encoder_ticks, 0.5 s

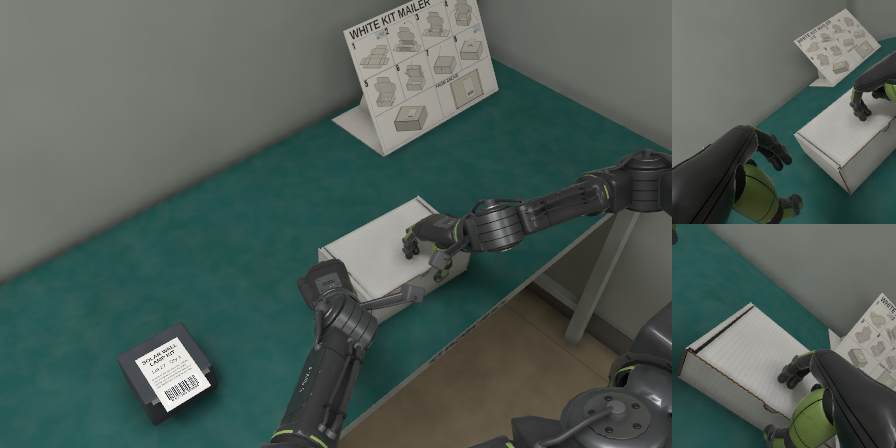R joints 62 20 -82 102 23 -86 80, 505 -13 89, 8 -1 -100, 100 -1 8, 53, tips 15 14 124, 24 81 125, 6 82 125, -10 41 65, -21 39 59. L joints 69 67 -85 119 39 -35 59, 497 192 152, 20 -26 -94, -92 29 -28, 37, tips 15 -21 125, 23 -72 126, 6 -73 125, -10 -40 66, -21 -39 60. Torso joints 429. Base. Camera -11 595 989, 55 -43 -71, -61 -79 0
2753,2280,1118,3212,2306,1071,2954,53,15,14,124,24,81,125,6,82,125,-10,41,65,-21,39,59,2830,2807,1076,3398,2492,1649,2719,37,15,-21,125,23,-72,126,6,-73,125,-10,-40,66,-21,-39,60,429,0,0,2048

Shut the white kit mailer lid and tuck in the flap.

2753,2279,1120,3206,2317,1073,2949,52,15,14,124,24,80,125,6,81,125,-10,41,66,-21,40,60,2936,2768,1007,3339,2697,1620,2428,37,15,-21,125,23,-73,126,6,-73,126,-10,-40,66,-21,-39,60,429,0,0,2048
